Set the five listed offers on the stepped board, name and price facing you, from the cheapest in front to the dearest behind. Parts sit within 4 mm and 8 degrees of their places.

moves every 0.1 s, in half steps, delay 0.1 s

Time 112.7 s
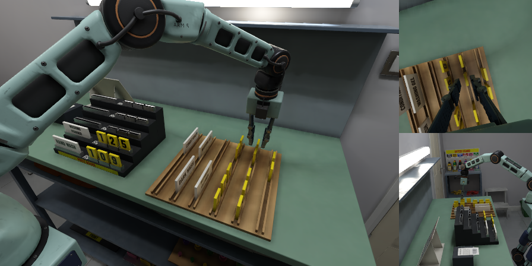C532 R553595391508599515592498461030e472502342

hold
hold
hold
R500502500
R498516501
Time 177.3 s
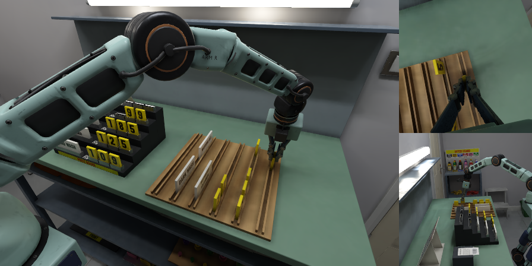C532 R568607385512596524592498461006e484510332

R500472500
R490452500
R472438500
R449434500500506500500
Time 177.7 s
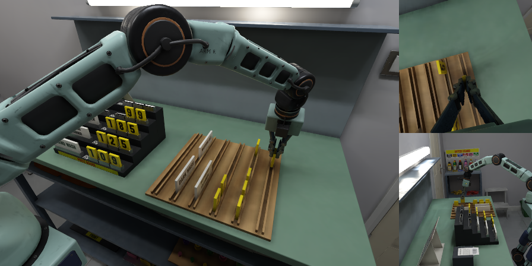C532 R567601385512596525592498461006e483507332

R424440501498514501500
R410450505498522501500
R404458505498530501500
R403464506498532501500
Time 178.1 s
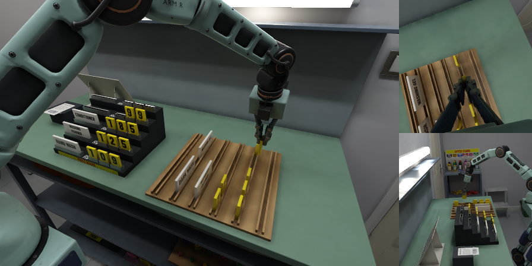C532 R552588385515596524588498452006e469489330

R399468508498532501500
R399470511498532501500
R397472512498534501500
R399476514498534501500
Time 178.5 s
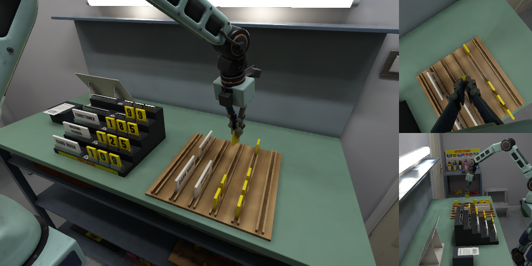C532 R530581387521596519573498432006e449476330

R400478515500532503500
R401480517500532503500
R398480517498534501500
R398482520498534501500
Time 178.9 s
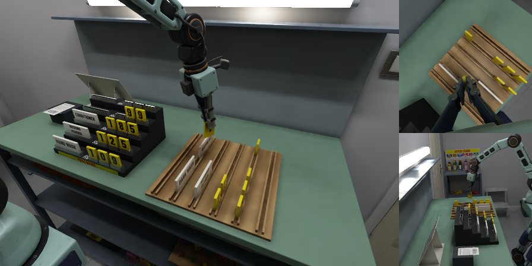C532 R508575390524596514554499416006e432469327

R398484522498534501500
R402486524498532501500
R400486525500534500500e459496499
R400488528501534502500e461498505
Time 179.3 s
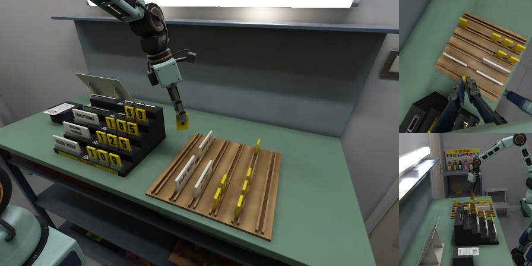C532 R485572395527596507531499405006e422466324

R400490531501534502500
R401492533500534500500
R402492534500532500500
R402494537501532502500
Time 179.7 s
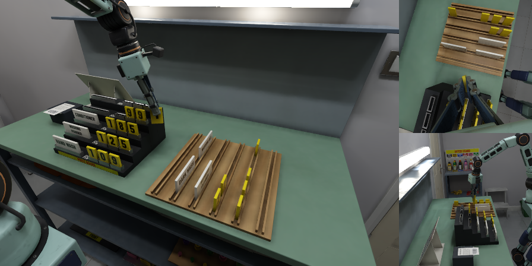C532 R463569402528596501506499400006e414467326

R404496540501534502500
R405500545500534500500
R406502549500532500500
R411504552501530502500
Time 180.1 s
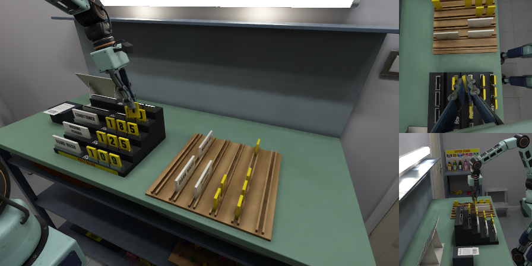C532 R441568411527596494481500402006e406470334

R415508560501528502500
R434516562500520500500
R459522558500510500500
R486520544
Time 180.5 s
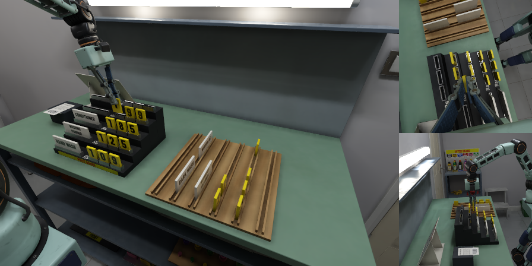C532 R423570424526596489462500408006e399479347

R508514527
R513508513
R507504502
hold
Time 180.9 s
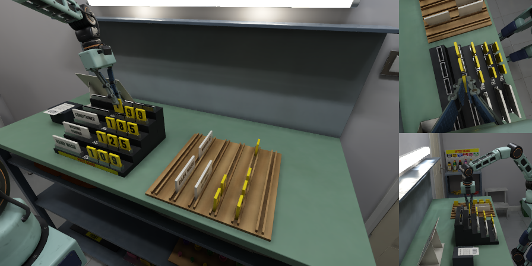C532 R423573430525596489460500408006e398484353

hold
hold
R501502502
R501506502
R501510502
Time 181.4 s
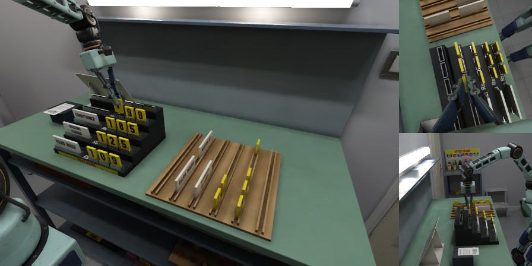C532 R423573430525596489460500408006e398484353

R500512500
R500512500
R500512500
R500510500
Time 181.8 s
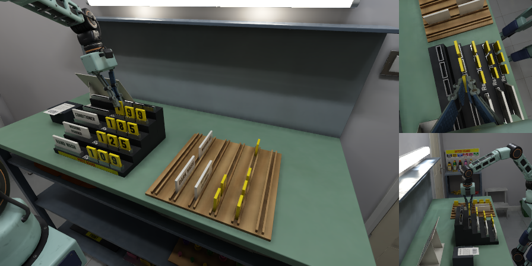C532 R423576431525596489460500408006e398485354

R500510500
R498510501
R498512501
R500510500
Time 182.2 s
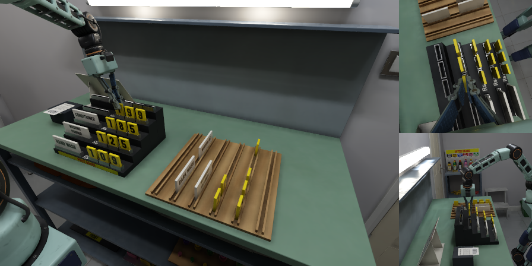C532 R423578431525596489460500408006e398485354

hold
R500502500
hold
hold
R500502500500500500523
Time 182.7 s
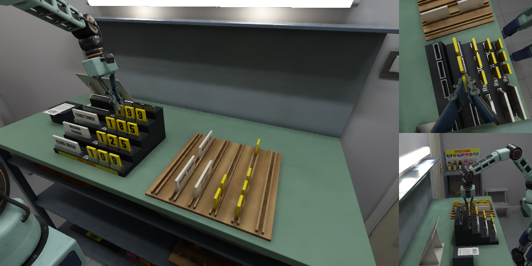C532 R423580431525596489460500408006e398486355

hold
hold
hold
hold
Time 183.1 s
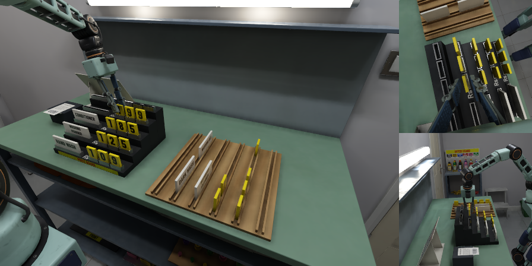C532 R423580431525596489460500408030e398486355

hold
R500494500
R500478500
R503458498500498500500
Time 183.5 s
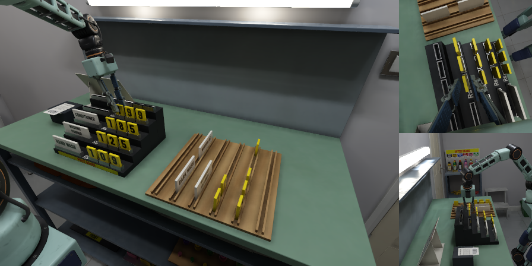C532 R423579431525596489460500408030e398486355

R511438491501490502500
R522426483501482502500
R542432466500472503500
R556450455500466503500
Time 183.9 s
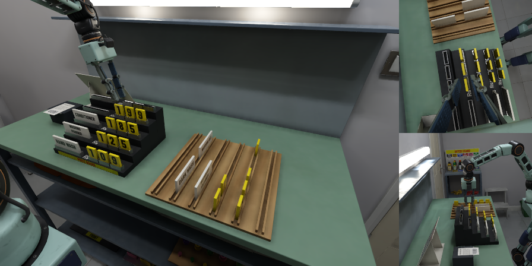C532 R427565428525596492470500405030e400480349

R567470447500464503500
R569484443498464501500
R571496441498464501500
R571502441498464501500
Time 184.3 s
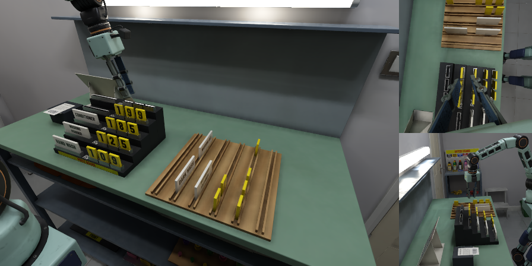C532 R441559416525597499497500400030e408470334

R574508442498464501500
R572512443500464503500
R571516441500464503500
R569518443498464501500
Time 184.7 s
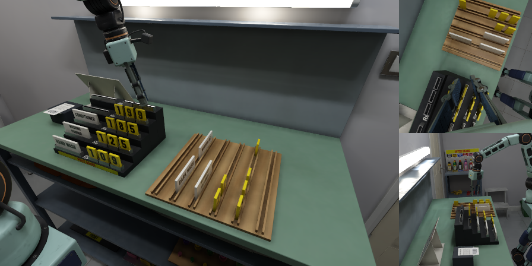C532 R458561403522597506525500403030e414465321

R571522444497464502500
R571524444497464502500
R571526444498464501500
R569528443498464501500
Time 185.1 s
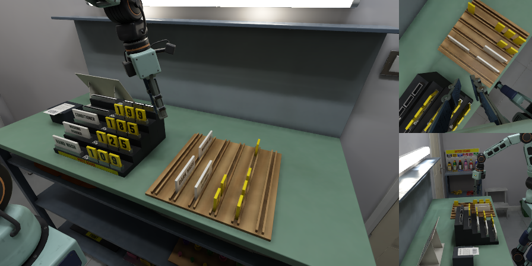C532 R473566390519598510550499413030e418463314

R568532444498464501500
R567536447498464501500
R566538448497462500500
R563540448497462500500
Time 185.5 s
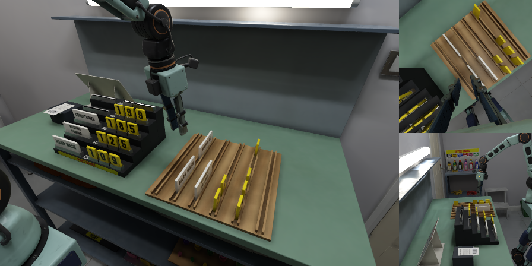C532 R488574378514598514572499430030e422463313

R560546450498464501500
R558552454498466501500
R552560459497468500500
R542562466497472500500
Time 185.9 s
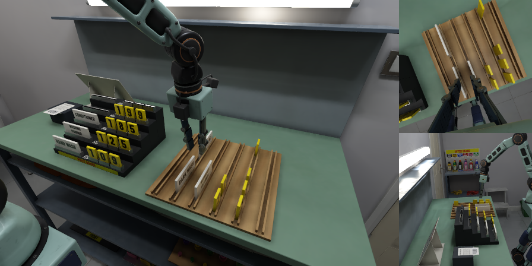C532 R501585367509598515588499452030e431466318

R525552480
R511538491500496497500
R500520497
R500504500500500500500
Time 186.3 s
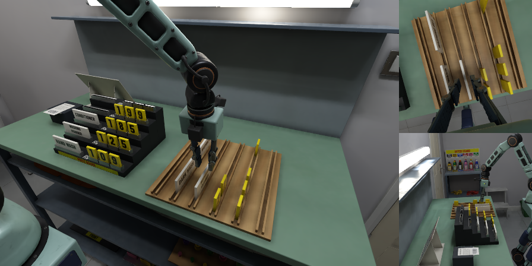C532 R506595362509598515592498460030e439469323

hold
hold
R498514501
R497530502
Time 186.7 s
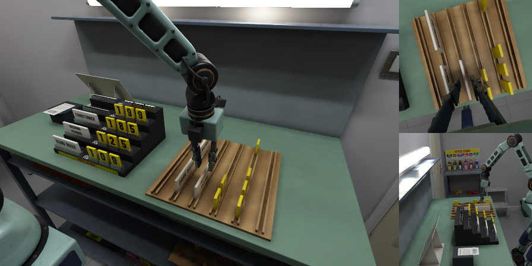C532 R506595363508598515592498460030e440470323

R498544501
R500544500
R500536500
R500522500
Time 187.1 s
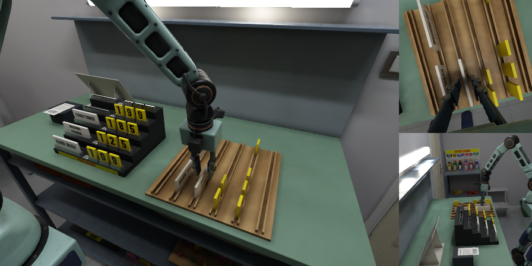C532 R506605363508599515592498460030e444472327

R499510498
R500502500
hold
R500500500500500500470
hold
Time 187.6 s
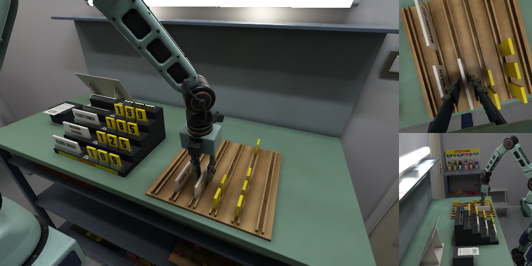C532 R506607363508599515592498460030e445473328

hold
hold
hold
hold
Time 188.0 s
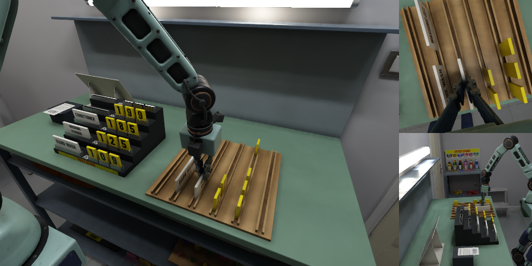C532 R506607363508599515592498460007e445473328

R500496500
R500480500
R498458501
R486436511500508500500
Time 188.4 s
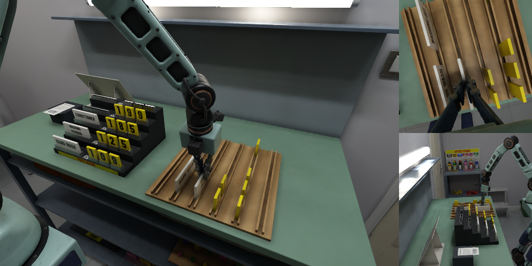C532 R506605363508599515592498460007e444473327

R469422522500516500500
R449422535499524498500
R435430547500530500500
R427442553498532501500
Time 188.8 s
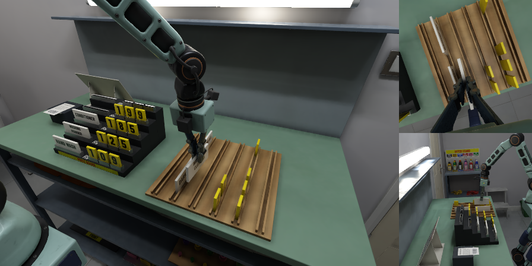C532 R499589368511598514587498450007e432467321

R423450554498534501500
R419454556500534500500
R419456559501534502500
R418460560501534502500
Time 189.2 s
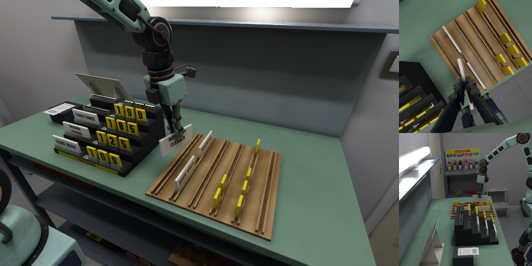C532 R482577380514598511572498431007e422464315

R418464560501534502500
R415466560501534502500
R413468561500534500500
R415472560500534500500
